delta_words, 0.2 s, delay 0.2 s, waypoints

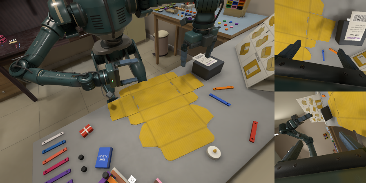R -61 356 470, 95 10 29, -15 97 17, 110. L 203 336 480, 0 100 0, 94 0 35, 110. Base. Camera 1198, -10 72 69, 99 14 0

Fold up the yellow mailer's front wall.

R right 30 near 20 tipaway 10 cw 15 tipleft 3 L right 0 B500500500
